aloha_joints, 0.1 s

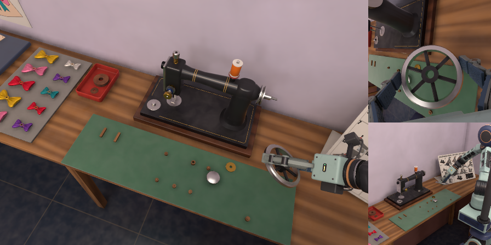R joints 65 49 35 96 18 49 -66, 521 -177 105, 31 57 -76, 33 -82 -47, 126. Torso joints 378. Base. Camera 143 31 750, 53 12 -84, 30 -95 6
[1.135, 0.856, 0.619, 1.681, 0.317, 0.863, -1.146, 0.91, 0.378, 0.000, 0.000, 0.000]

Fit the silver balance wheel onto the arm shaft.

[1.108, 0.892, 0.597, 1.579, 0.360, 0.982, -1.024, 0.84, 0.379, 0.000, 0.000, 0.000]
